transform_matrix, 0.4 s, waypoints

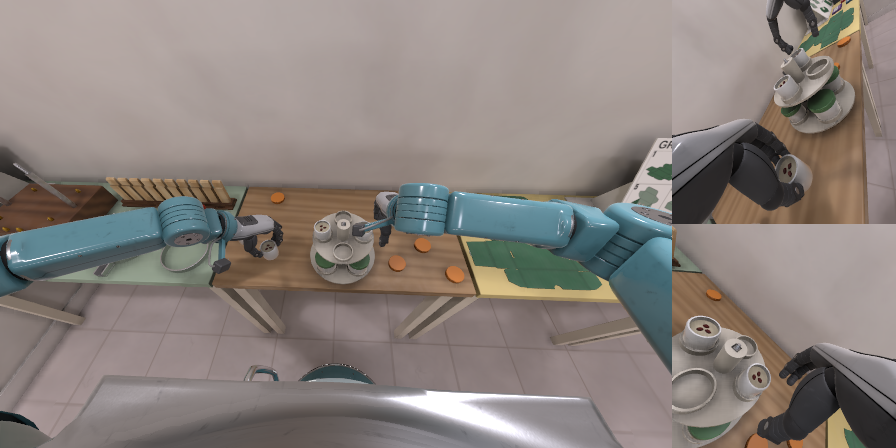R 453 -93 936, 2 0 -100, 100 2 2, 62, tips 15 8 125, 22 85 126, 4 85 125. L 428 191 871, 0 0 -100, -75 66 0, 34, tips 15 -23 124, 21 -73 125, 4 -71 125. Base. Head 2 53. Camera 136 3 1372, 60 2 -80, 4 -100 0
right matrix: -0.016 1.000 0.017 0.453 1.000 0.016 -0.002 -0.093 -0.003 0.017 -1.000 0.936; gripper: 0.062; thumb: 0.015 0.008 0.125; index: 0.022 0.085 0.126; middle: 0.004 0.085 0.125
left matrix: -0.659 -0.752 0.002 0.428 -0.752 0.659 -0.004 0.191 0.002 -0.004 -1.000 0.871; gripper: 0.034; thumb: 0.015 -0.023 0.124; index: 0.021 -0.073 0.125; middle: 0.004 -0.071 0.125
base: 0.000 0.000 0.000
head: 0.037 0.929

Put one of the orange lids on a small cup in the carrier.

right matrix: -0.011 1.000 0.004 0.439 1.000 0.011 -0.002 -0.154 -0.002 0.004 -1.000 0.859
left matrix: -0.772 -0.636 -0.001 0.481 -0.636 0.772 -0.006 0.122 0.005 -0.004 -1.000 0.917; gripper: 0.019; thumb: 0.018 -0.055 0.113; index: 0.020 -0.049 0.118; middle: 0.005 -0.063 0.122
